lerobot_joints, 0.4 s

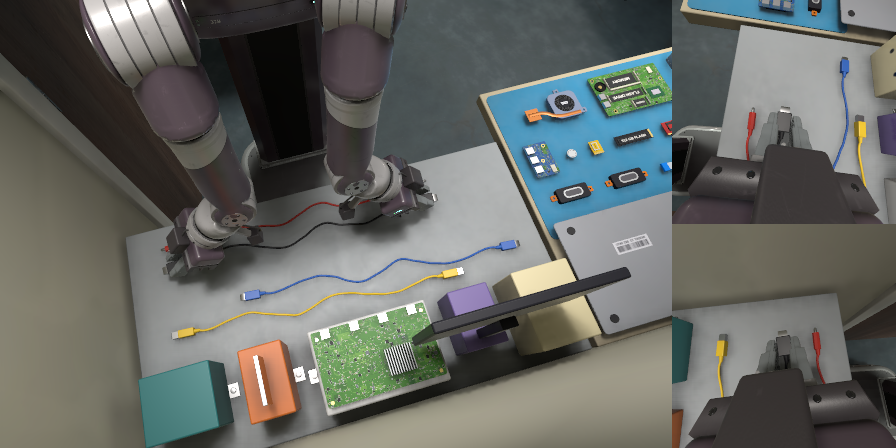R joints -8 50 56 68 102 -41 -11, 403 -283 50, 5 -64 -77, -100 -9 1, 20. L joints -25 61 34 78 117 -43 -10, 402 182 50, 5 64 -76, 100 -8 0, 20. Torso joints 855. Base. Camera 684 -57 813, -34 8 -94, 27 96 -1
{"right_j1.pos": -8.5, "right_j2.pos": 49.5, "right_j3.pos": 55.7, "right_j4.pos": 67.6, "right_j5.pos": 102.3, "right_j6.pos": -41.0, "right_j7.pos": -11.4, "right_grip.pos": 21, "left_j1.pos": -24.5, "left_j2.pos": 61.3, "left_j3.pos": 33.8, "left_j4.pos": 78.2, "left_j5.pos": 117.0, "left_j6.pos": -42.8, "left_j7.pos": -9.5, "left_grip.pos": 21, "t1.pos": 855.5, "forward.pos": 0.0, "left.pos": 0.0, "turn_left.pos": 0.0}

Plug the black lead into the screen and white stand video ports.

{"right_j1.pos": -16.5, "right_j2.pos": 40.5, "right_j3.pos": 61.5, "right_j4.pos": 70.4, "right_j5.pos": 94.8, "right_j6.pos": -40.0, "right_j7.pos": -12.5, "right_grip.pos": 0, "left_j1.pos": -23.4, "left_j2.pos": 51.7, "left_j3.pos": 40.3, "left_j4.pos": 84.3, "left_j5.pos": 96.7, "left_j6.pos": -40.7, "left_j7.pos": -5.9, "left_grip.pos": 0, "t1.pos": 856.5, "forward.pos": 0.0, "left.pos": 0.0, "turn_left.pos": 0.0}
